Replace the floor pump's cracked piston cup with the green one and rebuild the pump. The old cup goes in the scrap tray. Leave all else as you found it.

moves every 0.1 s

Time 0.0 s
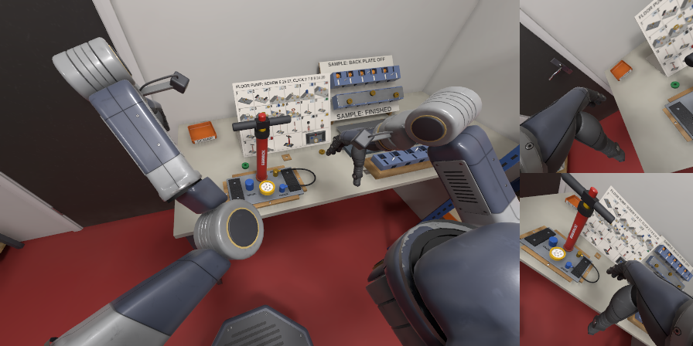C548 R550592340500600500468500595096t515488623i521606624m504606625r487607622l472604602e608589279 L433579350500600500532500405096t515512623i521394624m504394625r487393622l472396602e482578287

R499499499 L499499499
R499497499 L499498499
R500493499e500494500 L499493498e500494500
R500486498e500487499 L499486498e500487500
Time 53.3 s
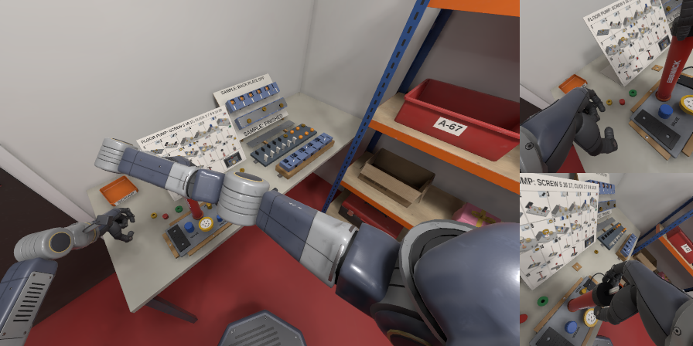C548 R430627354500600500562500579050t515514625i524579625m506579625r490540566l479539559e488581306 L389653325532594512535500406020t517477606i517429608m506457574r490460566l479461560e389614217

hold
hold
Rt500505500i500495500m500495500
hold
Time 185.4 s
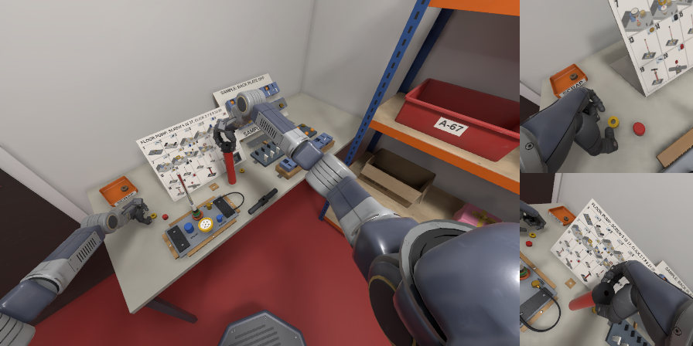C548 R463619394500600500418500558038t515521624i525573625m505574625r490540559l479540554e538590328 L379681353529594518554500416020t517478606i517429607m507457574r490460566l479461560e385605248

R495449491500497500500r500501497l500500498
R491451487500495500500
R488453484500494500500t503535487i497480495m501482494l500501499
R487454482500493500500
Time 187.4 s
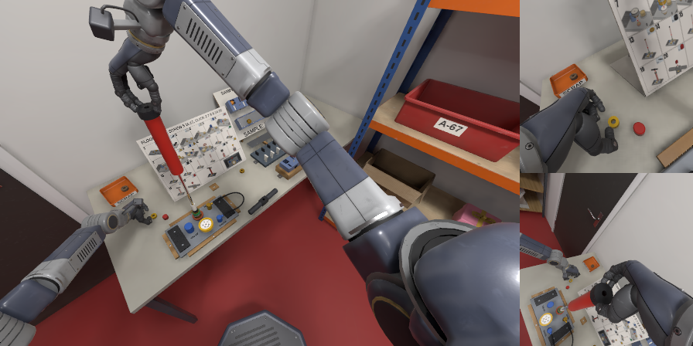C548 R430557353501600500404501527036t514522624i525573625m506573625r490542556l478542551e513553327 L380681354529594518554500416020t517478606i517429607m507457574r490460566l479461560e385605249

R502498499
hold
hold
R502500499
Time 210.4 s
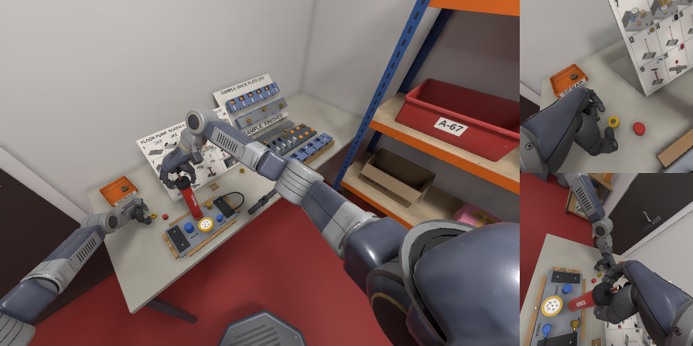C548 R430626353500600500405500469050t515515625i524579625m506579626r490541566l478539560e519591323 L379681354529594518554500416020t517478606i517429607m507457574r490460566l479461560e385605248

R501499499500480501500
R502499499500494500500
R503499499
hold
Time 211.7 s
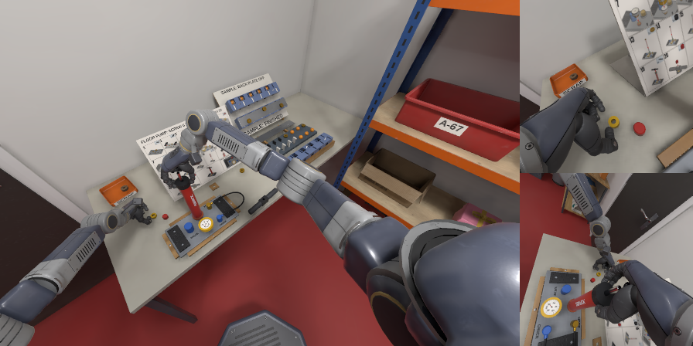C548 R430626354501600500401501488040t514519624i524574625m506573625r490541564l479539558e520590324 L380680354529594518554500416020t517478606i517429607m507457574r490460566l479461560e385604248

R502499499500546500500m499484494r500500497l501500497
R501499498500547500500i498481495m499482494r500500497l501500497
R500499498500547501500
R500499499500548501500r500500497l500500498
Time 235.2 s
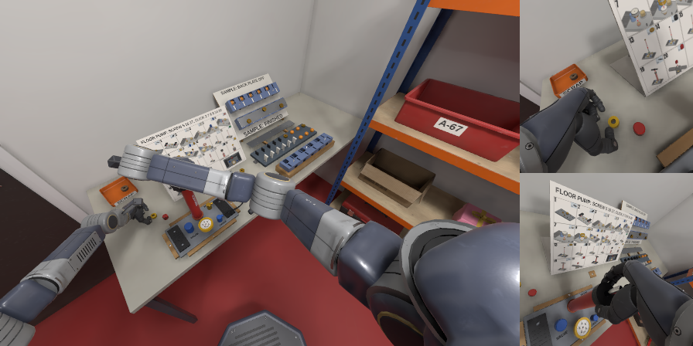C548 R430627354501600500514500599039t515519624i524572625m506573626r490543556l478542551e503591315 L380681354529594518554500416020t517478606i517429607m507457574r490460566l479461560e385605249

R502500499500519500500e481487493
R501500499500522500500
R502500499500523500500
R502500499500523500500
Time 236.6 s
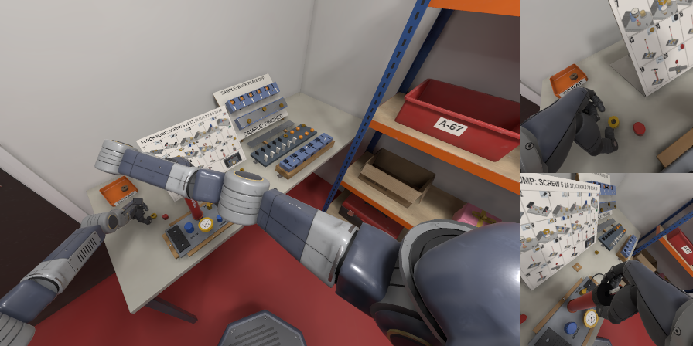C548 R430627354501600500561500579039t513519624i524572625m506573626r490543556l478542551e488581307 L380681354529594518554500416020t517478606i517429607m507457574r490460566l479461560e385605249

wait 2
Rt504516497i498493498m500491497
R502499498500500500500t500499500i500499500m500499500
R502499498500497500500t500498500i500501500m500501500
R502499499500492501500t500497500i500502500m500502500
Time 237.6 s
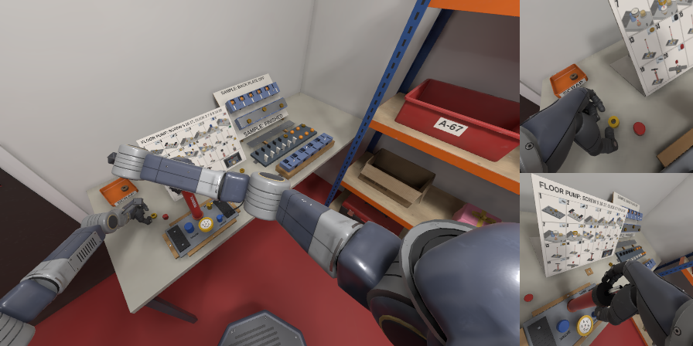C548 R430627354501600500519500598050t514513624i524578625m507579626r490542557l478541552e502591315 L380681354529594518554500416020t517478606i517429607m507457574r490460566l479461560e385605249

R501499499500457500500r500499504l500499503
R501499499499456500500m500499500l500501504
R501499499499456500500r500501504l501499504e535508511
R501499499500458501500l501499504
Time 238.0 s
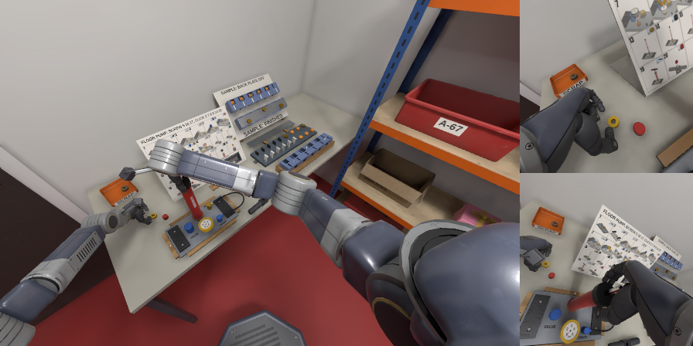C548 R430627354501600500454501589050t515514624i524579625m507579625r490541562l478540557e518596321 L380681354529594518554500416020t517478606i517429607m507457574r490460566l479461560e385605249

R502499500500472501500r500500502
R502498500500489501500r500500502
Rr500499501
hold
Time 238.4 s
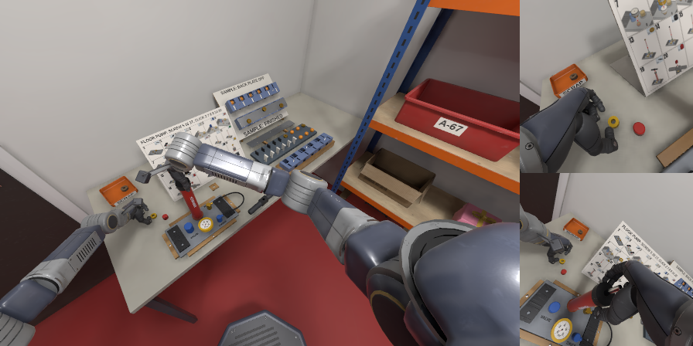C548 R430627353500600501433500574050t515514624i524579625m507579625r490541565l479539559e523597322 L379681354529594518554500416020t517478606i517429607m507457574r490460566l479461560e385605249

hold
hold
R501500500
R501500500
hold
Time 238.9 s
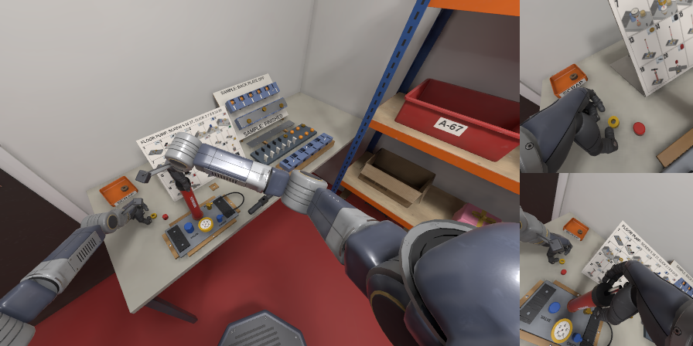C548 R430627354500600500433500574050t515514624i524579625m507579625r490540566l479539559e523597322 L380681354529594518554500416020t517478606i517429607m507457574r490460566l479461560e385605249

hold
Rt500505500i500495500m500495500
R501500500499500500500
R501500500499501500500t500505500i500495500m500495500
R501499499500502500500t500499500i500495500m500495500
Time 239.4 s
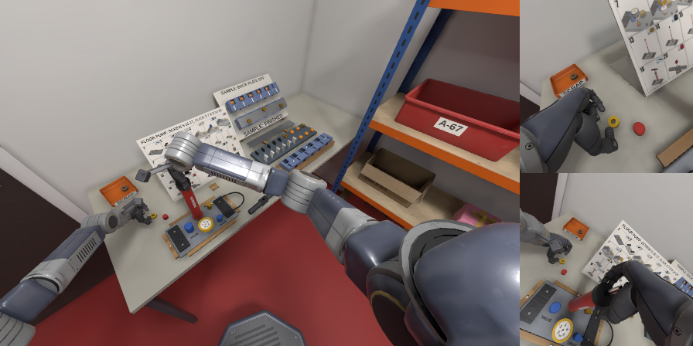C548 R430627354500600499434501575043t515516625i524574625m507575626r490540566l479539559e522597322 L379681354529594518554500416020t517478606i517429607m507457574r490460566l479461560e385605249

R502499499500505500500i500495500m499500500
R502499499500509501500t501506499i500498499m500497499
R502500499500515500500t501518497i499493498m500492497r500500498l500501498
R502500499500520500500t502528494i498488497m500487496r500500497l501500497
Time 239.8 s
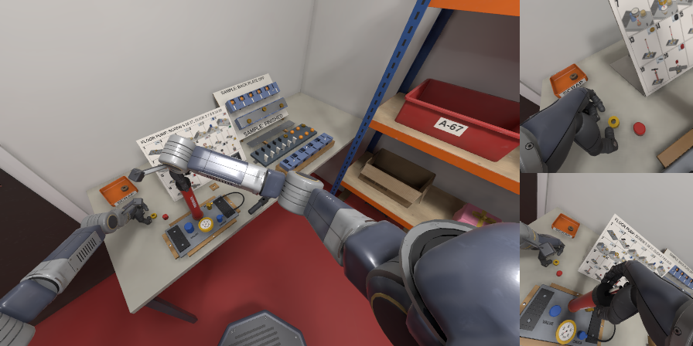C548 R430627354500600499448501585040t513518624i524573625m507574625r490540565l479539558e520597321 L380681354529594518554500416020t517478606i517429607m507457574r490460566l479461560e385605249

R502499500501523500500t504530492i498485497m499485495e484493498
R502499500501523500500t507530492i498484497m499484495r500500497l501501498
R503499501500524499500t511530492m499483494r500500497l501500498
R504499501500523499500t515530492l500500498
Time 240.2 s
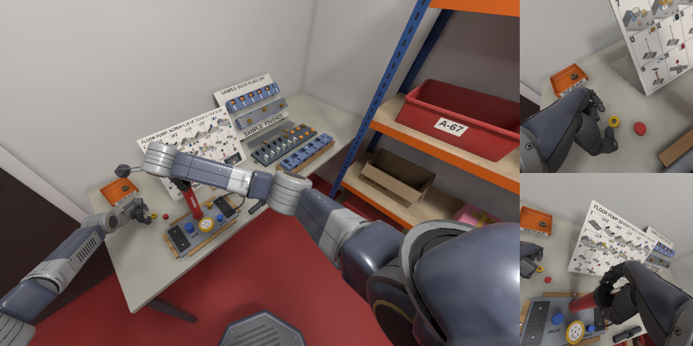C548 R430627354500600500479500598038t505519623i525570625m507574625r490540561l479540555e514595319 L380681354529594518554500416020t517478606i517429607m507457574r490460566l479461560e386605249

R502499499500498500500t518530492i497487496r500500497l500500498
hold
Rt517531491r500501497l500501498
hold
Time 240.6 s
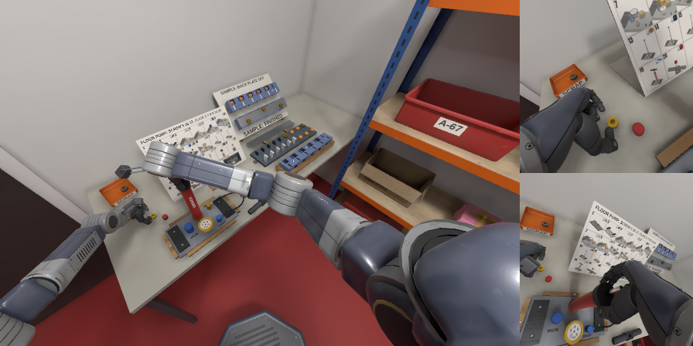C548 R429627353500600500472500596038t511519624i525571625m507574625r490540558l479540553e513595319 L379681354529594518554500416020t517478606i517429607m507457574r490460566l479461560e385605248

hold
Rt512526494i497487497m498486496l500501499 L504505501
R501498499t506511499i498495499m499494499l500500499 L508512504
R501497499t500499500i500501500m501500500r500500501l500500501 L508514503
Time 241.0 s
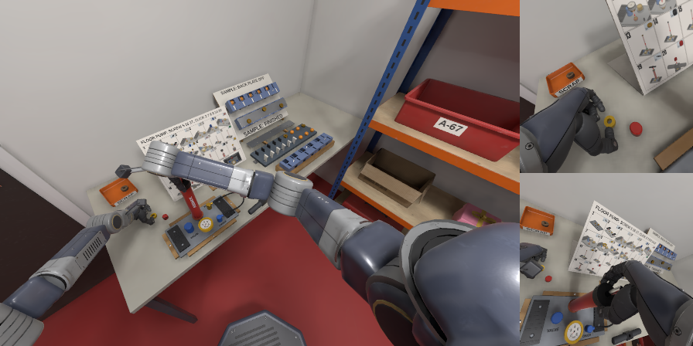C548 R429627354500600500472500596040t510518624i525571625m506574626r490541557l478541552e514595319 L381684355529594518554500416020t517478606i517429607m507457574r490460566l479461560e387606250

R501495499t500498500i500502500m501502500 L504511501
R501484499t501498500i500503500m500503500 L502506499
R501470499t501497500i500504500m500504500
R502458498t502494500i500508500m500507500r500500502l500499502e494478507
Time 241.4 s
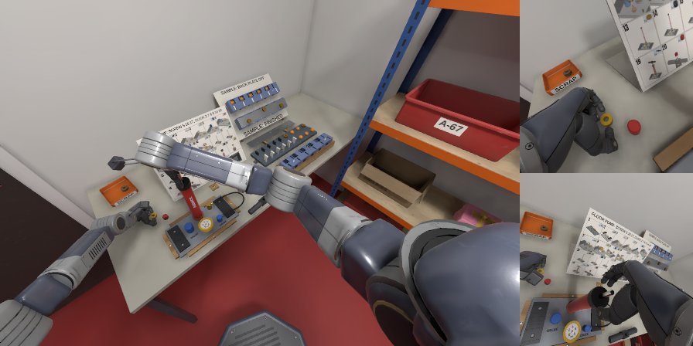C548 R429620354500600500473500596045t510516624i525575625m507577626r490541558l478541553e512592320 L382687355529594518554500416020t517478606i517429607m507457574r490460566l479461560e389607252

R505452500t503495500i499507500m500504500r500499504l501498503e496475509
R519459507500497500500t504498500m499502500r500499504e509484511
R534472514500494500500r500500504l501499503e526496512
R546485519500493500500i499500500r499501503e538504512
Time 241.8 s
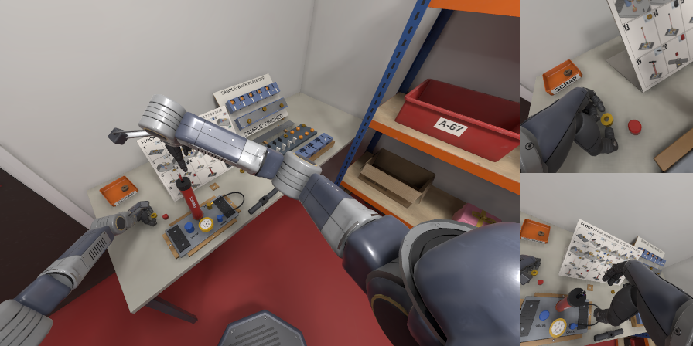C548 R439603358500600500467500595055t514512624i524581625m506581626r491540563l479539557e517586325 L382687355529594518554500416020t517478606i517429607m507457574r490460566l479461560e389607252

R551495520500493500500r500500502l500500502e544510509
R551499521500492500500r500500502
R550498520500492500500l500500501
R547498519500492500500l500500501
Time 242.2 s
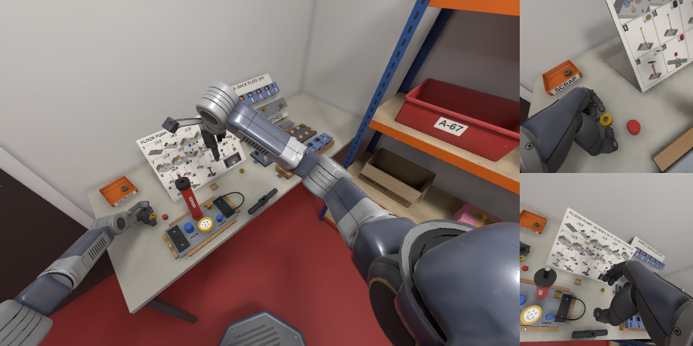C548 R461602367499600500456499590055t514512624i524581625m506581626r490540565l479539559e536591327 L382687355529594518554500416020t517478606i517429607m507457574r490460566l479461560e388607252

R542499517500493500500
R533499513500495500500e525502498
R523499508500497499500
R512499504
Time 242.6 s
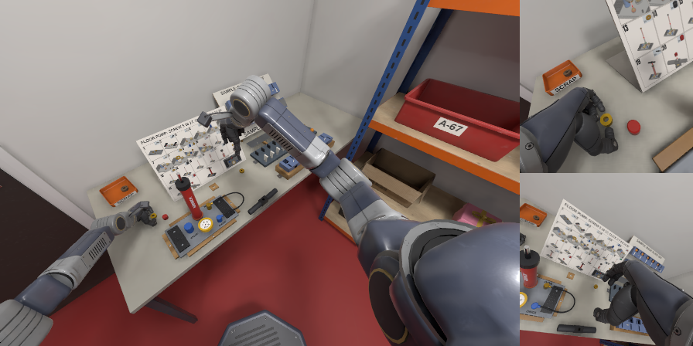C548 R473602373500600500450500587055t514512624i524581625m506581626r490540566l479539559e548593326 L381687355529594518554500416020t517478606i517429607m507457574r490460566l479461560e388607252

R503499500500499500500
hold
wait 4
R500499499
hold
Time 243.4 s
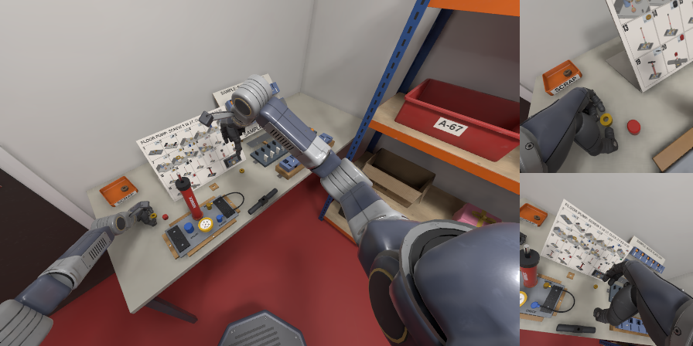C548 R473602373500600500450500586055t514512624i524581625m506581626r490540566l479539559e548593326 L382687355529594518554500416020t517478606i517429607m507457574r490460566l479461560e388607252

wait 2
Rt501502500i500499500m500499499 Lt500495500i501505500
Rt501507500i500497500m500496499r500500499
Rt500502500i500499500m500499500r500500501
Rt500507500i500497500m500497500r500500499l500501499 Li500505500
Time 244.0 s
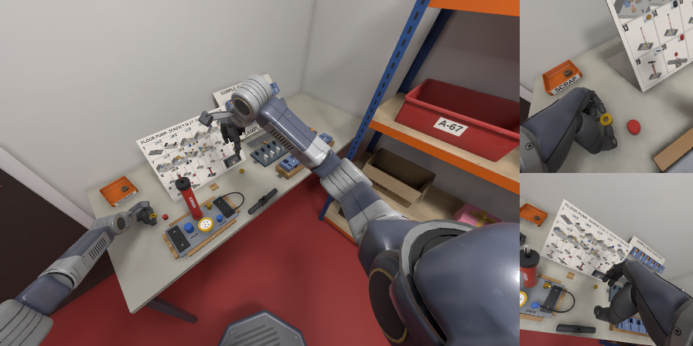C548 R473602373500600500450500586048t515516624i524579625m506579625r490540565l479539559e548593326 L382687355529594518554500416013t517473606i518433607m507457574r490460566l479461560e388607252

Rt500499500i500499500m500501500r500500501l500500501 Lt500499500i500505500
Rt500505500i500497500m500497500r500500499l500501500 Lt500498500
Rt500498500i500499500m500499500r500500501l500500501 Lt500497500i500505500
Rm500499500 Lt500500499i500501499
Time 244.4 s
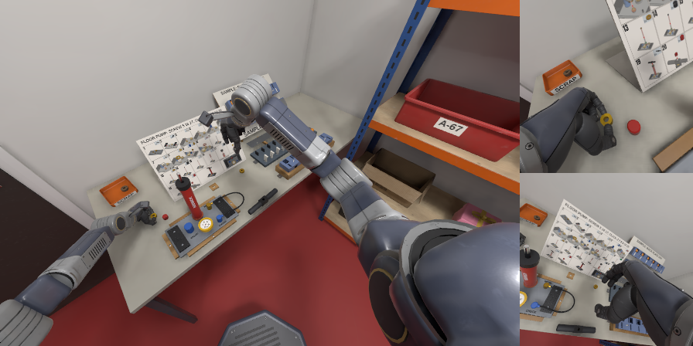C548 R473602373500600500450500586044t515518624i524577625m506577625r490540566l478539559e548593326 L381687355529594518554500416010t517472607i518438608m507457574r490460566l479461560e388607252

Lt501497499i501504498m500500498r500500498l500499498
Lt500494497i501506496m500500497r500500497l501500497
R503506499 L500492499m500500497
R508517499500498500500 L500479499t500493497i501508497m500500497r500500497l501500497
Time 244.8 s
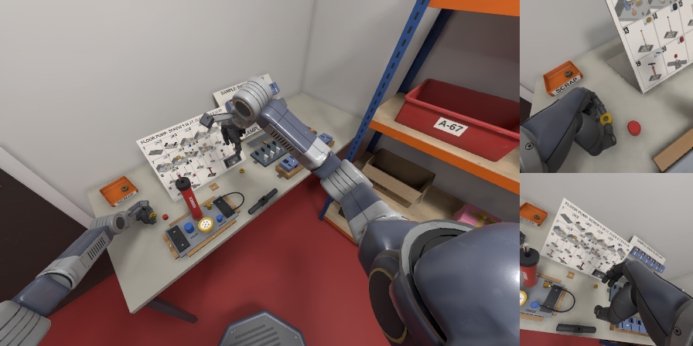C548 R474604373500600500449500586046t515516624i524577625m506577625r490540566l478539560e549594326 L381685355529594518554500416009t518470606i518437607m507456571r490460563l479461557e388607251

R513529499500496500500 L502464498m500500497r500500497
R517540499500495500500 L505452498m500500497l500500497e482482489
R520546500500495500500 L509447497500501500500i502509496m500500497r500500497l500500498e482479490
R520548500500494500500 L514447496500503500500e484480492
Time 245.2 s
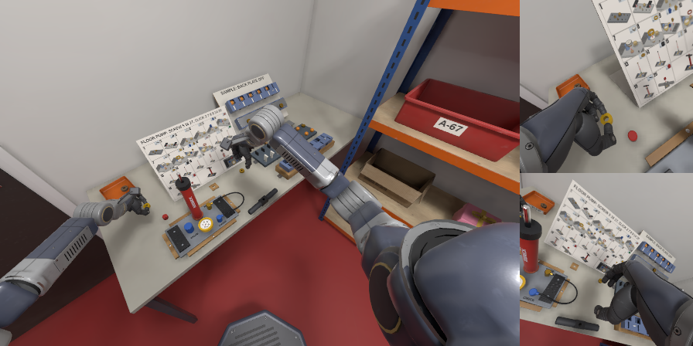C548 R480619373500600500444500583046t515516624i524577625m506577625r490540566l478539560e556605318 L383667355528594519553500416008t518470606i518437608m507456568r490460560l479461554e381600246

R520548500500494500500 L519448496500505500500m500500497r500499497l500499498e487481494
R520548500500494500500 L522450495499506499500e489481497
R520548500500494501500 L524450495499506499500m500500497l500499498e490479499
R520548500500494501500 L524450494500506500500m500499498r499499499e491479500
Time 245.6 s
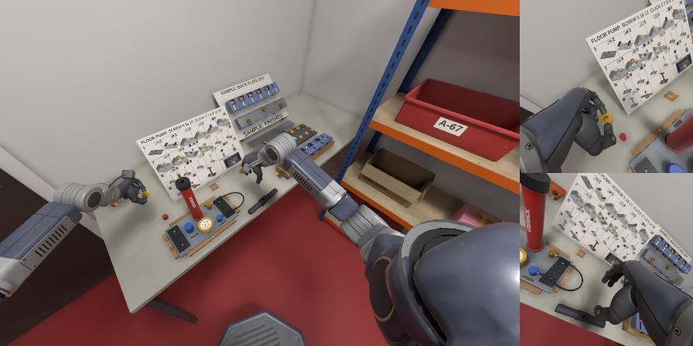C548 R489644373500600500435500576046t515516624i524577625m506577625r490540566l478539560e562616306 L393642352530594516546500411008t518470606i518437608m507456564r491459557l479460552e375592243

R520548500500494500500 L525450494500506500500e492479502
R519548500500494500500 L525451495500506499500e493477505
R517546500500495500500 L526453495500506499500m500499499r500499499l500499499e495477509
R513543499501497500500 L530455496500506500500e496478509
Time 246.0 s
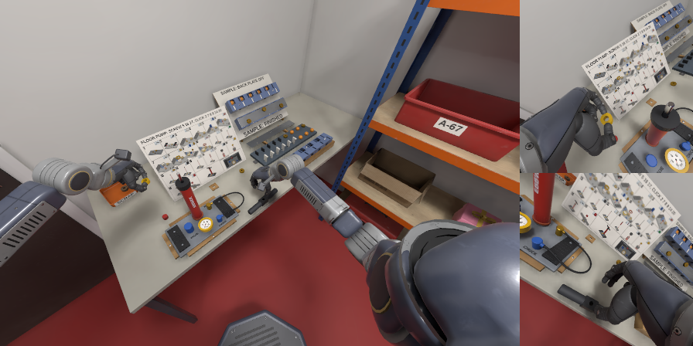C548 R497664374500600499429500571046t515516624i524577625m506577625r490540566l478539560e565622297 L404621350531594513538500408009t518470606i518437608m507455563r490458556l478459551e372582244

R508536499501498500500 L535464498500505500500e500482515
R503526499 L540477500e504488520
R501515499 L538490502e506494521
R501506499 L529498502e506498517
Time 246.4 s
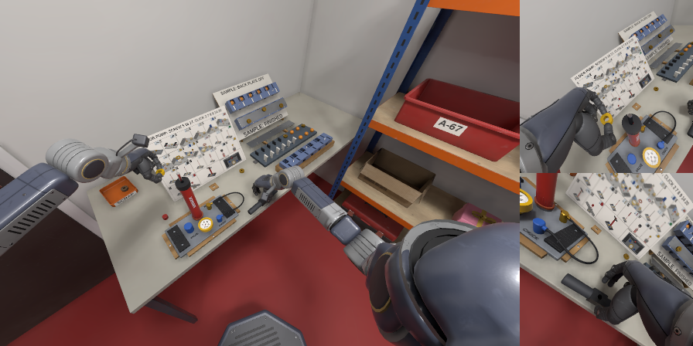C548 R498675374500600500428500570046t515516624i524577625m506577625r490540566l478539560e563624294 L420613351531594512535500406009t518470606i518437608m507455563r490458556l478459551e373576251

L518501501
R500499499 L507500500500501499500
hold
L500499499500500500500
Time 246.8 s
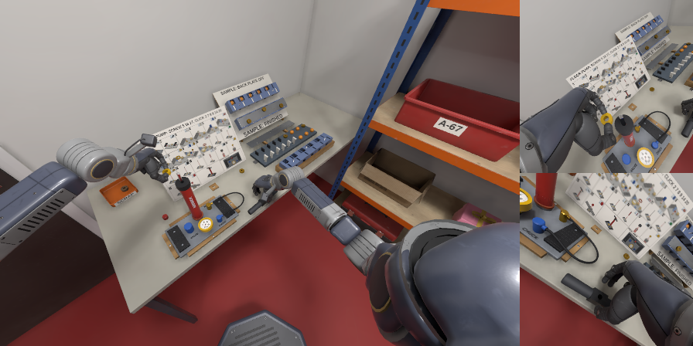C548 R498675374500600500429500570046t515516624i524577625m506577625r490540566l478539560e564624294 L423613351532594512535500406009t518470606i518437608m507455563r490458556l478459551e374576253

hold
L501500499
L504500500
L511501503
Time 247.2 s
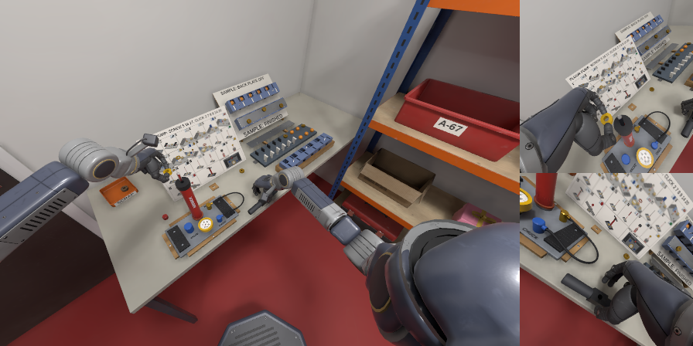C548 R498675374500600500429500570046t515516624i524577625m506577625r490540566l478539560e564624294 L424614352532594512535500406009t518470606i518437608m507455563r490458556l478459551e374576254

L515502505
L515502504
L511503502
L506504501
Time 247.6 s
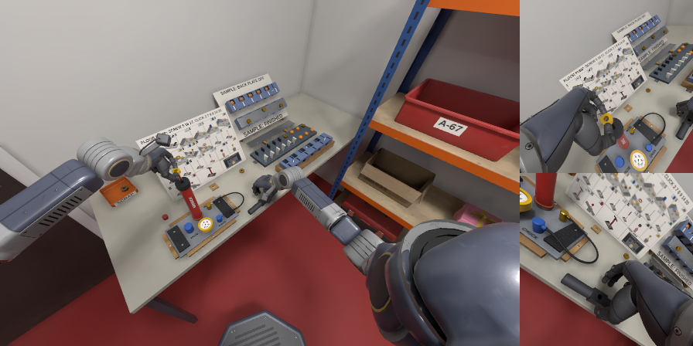C548 R498675374500600500429500570046t515516624i524577625m506577625r490540566l478539560e563624294 L429615354532594512535500406009t518470606i518437608m507455563r490458556l478459551e376577258

L502504500
L500505499
L500504498e500498501
Le499498500
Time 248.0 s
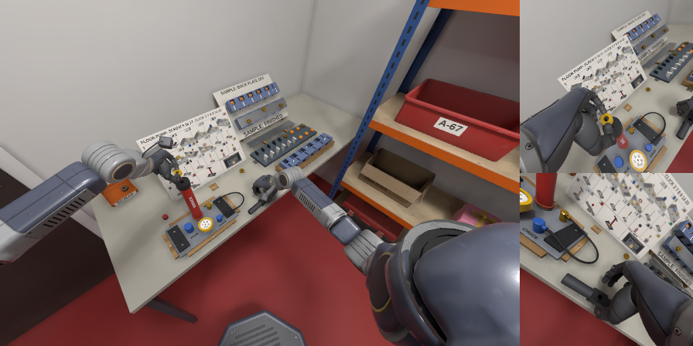C548 R498675374500600500428500570046t515516624i524577625m506577625r490540566l478539560e564624294 L430617354532594512535500406009t518470606i518437608m507455563r490458556l478459551e376577259

L500499499
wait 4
L500500499
hold
hold
hold
L500507499
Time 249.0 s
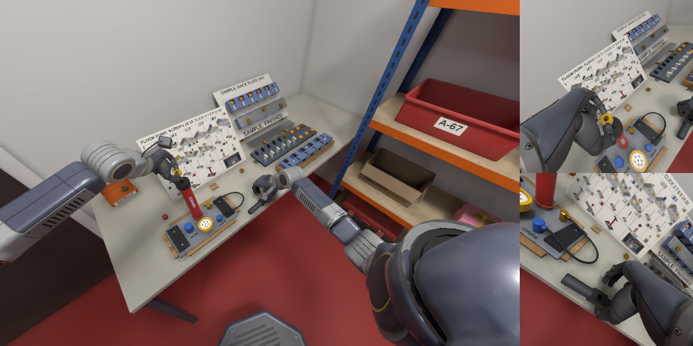C548 R498674374500600500429500570046t515516624i524577625m506577625r490540566l478539560e564624294 L429617354532594512535500406009t518470606i518437608m507455563r490458556l478459551e376577258

L500514499
L500517499
L500517499
L500514499
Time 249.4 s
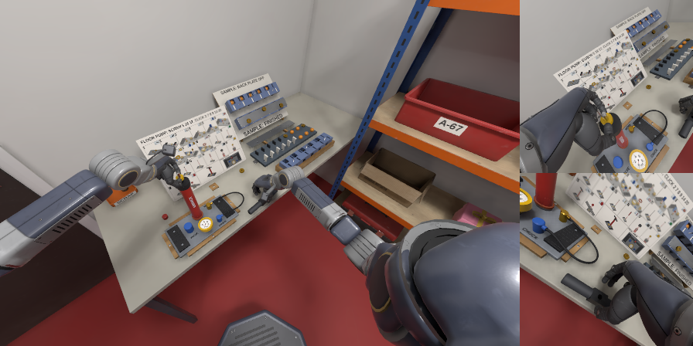C548 R498674374500600500429500570046t515516624i524577625m506577625r490540566l478539560e564624294 L429624354532594512535500406009t518470606i518437608m507455563r490458556l478459551e377581258

L500510498
hold
L500501499
hold
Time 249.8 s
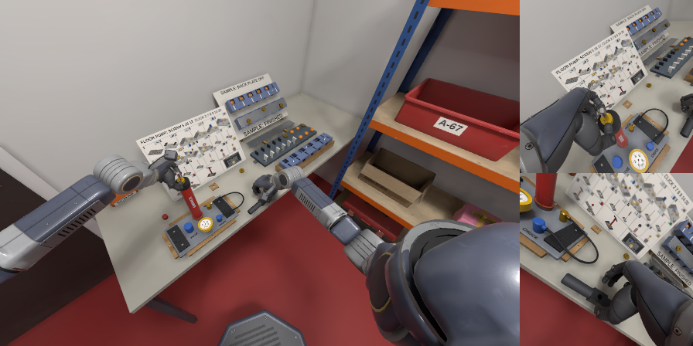C548 R498674374500600500429500570046t515516624i524577625m506577625r490540566l478539560e563624294 L429626354532594512535500406009t518470606i518437608m507455563r490458556l478459551e377583257

hold
R501507499 L500500499t500496498i501507496r500499500e500496502
R502515499500499500500 L500499499t500498499i500503499
R502517499 Lt500501500i500499500r500501500
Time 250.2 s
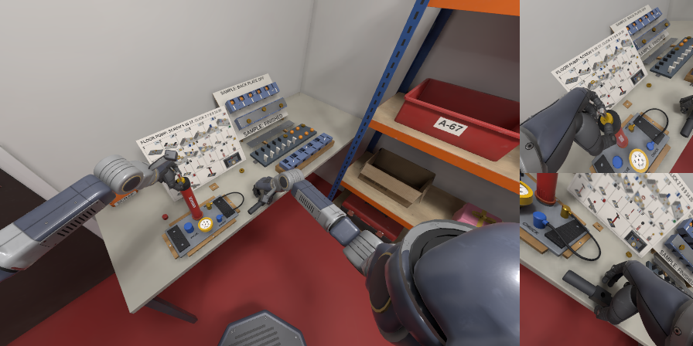C548 R499679374500600500428500569046t515516624i524577625m506577625r490540566l478539560e563625293 L429627354532594512535500406009t518470607i518437608m507455563r490457556l478459551e377582257

R501514499 L499497499t500503500i500498500r500501500
R500507499 L494492497t500504500i500496500
R500502498 L487486494t500505501i500496500
L475483488t499506501i499492500m500501505r500500503l500501501
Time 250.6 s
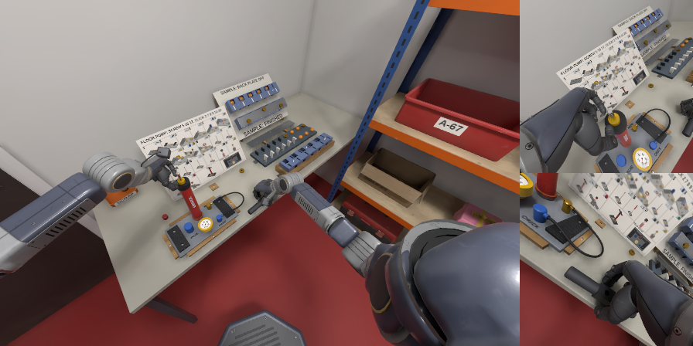C548 R499682373500600500428500569046t515516624i524577625m506577625r490540566l478539560e562625293 L425623352532594512535500406017t518475607i518433608m507455563r490458556l478459551e376581255

L464483483t499504500i499494500m500502507r500501504l500502505e487491473
L459490476m500501508r500501508e486494463
L458498469t499501499m499500506r500501506e489501458
L460504465i499500499m499500505l501500504e492504454
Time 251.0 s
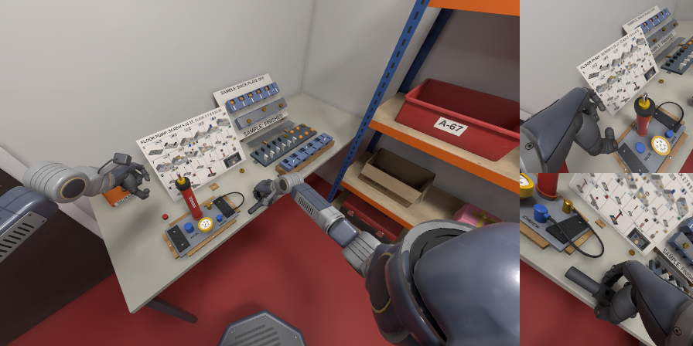C548 R499682374500600500428500569046t515516624i524577625m506577625r490540566l478539560e563625293 L407620341532594512535500406022t517478607i517428608m506456572r490460564l478461556e370579239

L462506465r500500502l501500504
L465506467r500500502
L468506470
L476505477e502502474
